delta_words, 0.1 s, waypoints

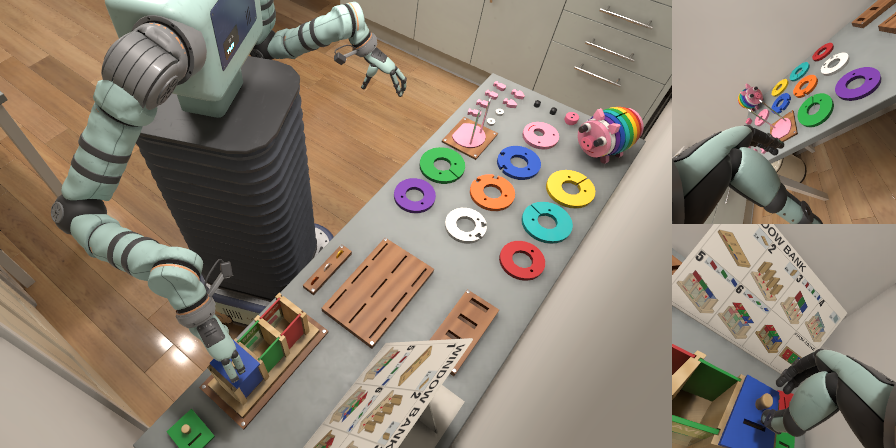R -210 873 310, 4 100 -6, 52 -7 -85, 31, tips 13 18 104, 18 61 105, 3 61 105. L 98 884 1043, 0 100 0, -96 0 28, 81, tips 13 10 103, 18 -89 104, 3 -90 105. Base. Camera 1023, -2 82 57, 100 3 0

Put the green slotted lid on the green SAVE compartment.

R left 5 up 15 near 5 tipaway 1 cw 13 close 1t500500500i500500500m500500500 L right 0 B500500501
